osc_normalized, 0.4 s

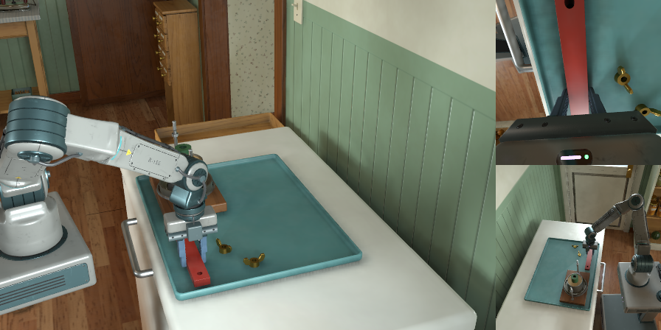R 370 -235 20, -1 0 -100, 98 -18 -1, 35. Camera -45 -1282 826, 42 79 -45, 88 -48 -2

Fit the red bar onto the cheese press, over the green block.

[0.010, 0.082, 0.312, 0.000, 0.000, 0.000, 1.00]
